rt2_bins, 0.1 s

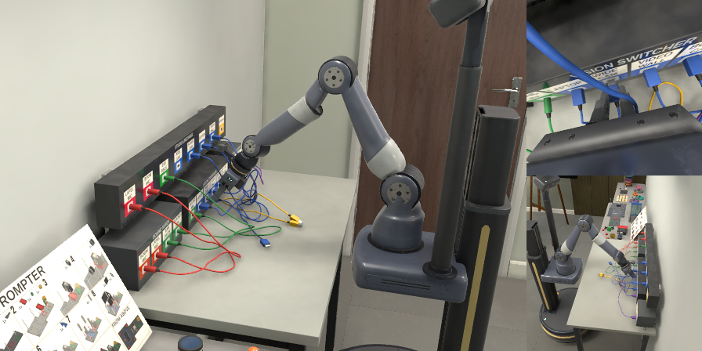R 632 -49 53, 57 1 -82, 1 -100 0, 19. Base. Camera 92 1609 758, 21 -92 -34, -97 -24 3

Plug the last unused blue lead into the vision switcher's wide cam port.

0 131 128 128 128 128 128 255 128 128 128
